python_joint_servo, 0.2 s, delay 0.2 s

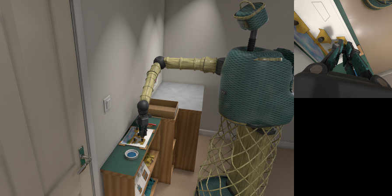R joints 90 40 62 100 84 63 -131, 725 -173 78, 0 0 -100, -22 98 0, 11. Torso joints 805. Camera 1033 1161 944, -23 -89 -38, -97 24 1
arm.servo_j([1.567, 0.691, 1.086, 1.745, 1.473, 1.095, -2.284])
arm.gripper.move(0.011)
torso.move(0.805)

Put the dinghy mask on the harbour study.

arm.servo_j([1.598, 0.852, 1.045, 1.855, 1.440, 1.095, -2.300])
arm.gripper.move(0.000)
torso.move(0.799)
